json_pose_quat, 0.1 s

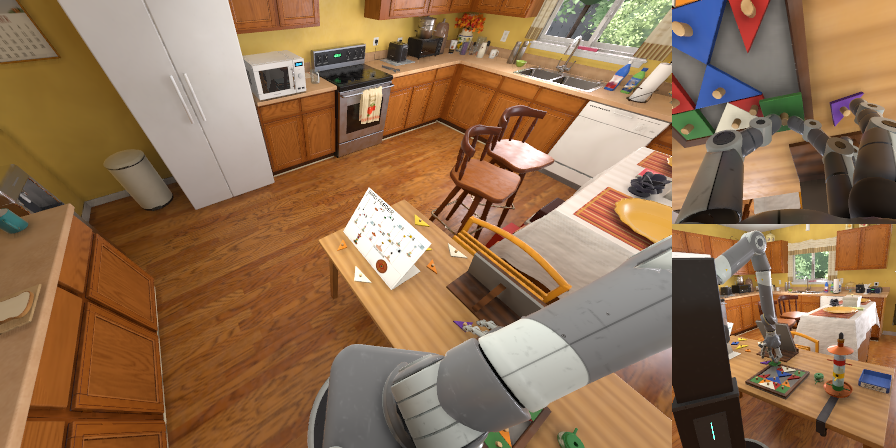R 270 -376 76, 9 -9 -99, 93 38 5, 7, tips 0 -16 175, 30 94 176, 0 15 178, -30 94 176. Base. Camera 18 165 1001, 66 7 -75, 11 -99 0
{"arm": {"position": [0.270, -0.376, 0.076], "rotation": [0.062, 0.559, 0.827, -0.014], "gripper": 0.007, "thumb": [0.000, -0.016, 0.175], "index": [0.030, 0.094, 0.176], "middle": [0.000, 0.015, 0.178], "ring": [-0.030, 0.094, 0.176]}, "base": [0.000, 0.000, 0.000]}

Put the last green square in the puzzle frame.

{"arm": {"position": [0.271, -0.376, 0.063], "rotation": [0.062, 0.548, 0.834, -0.013], "gripper": 0.000, "thumb": [0.000, -0.007, 0.172], "middle": [0.000, -0.001, 0.172]}}
